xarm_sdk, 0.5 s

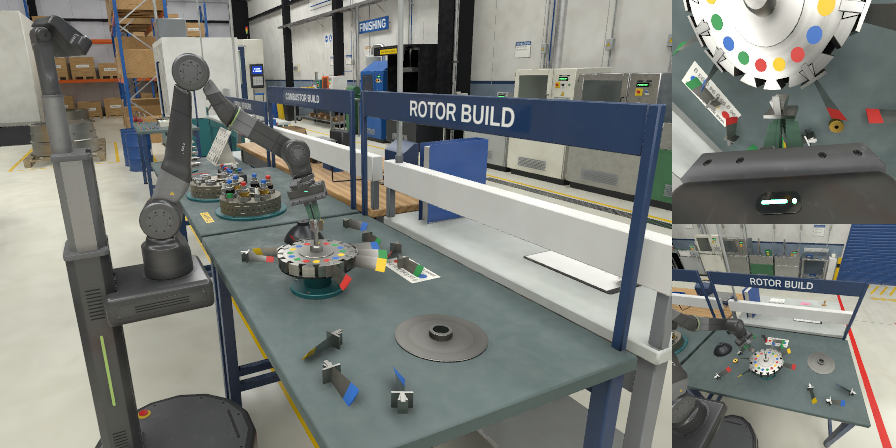R 491 -174 152, 21 -13 -97, -82 52 -24, 5. Base. Camera -52 -1519 593, 39 87 -29, 91 -42 -3
arm.set_servo_cartesian([491.4, -173.8, 152.2, -165.9, 0.2, -122.2])
arm.set_gripper_position(41)
base.move(0.0, 0.0, 0.0)

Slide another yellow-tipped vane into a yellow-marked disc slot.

arm.set_servo_cartesian([482.3, -187.9, 137.4, -165.5, -0.1, -114.4])
arm.set_gripper_position(2)
base.move(0.0, -0.1, 0.0)
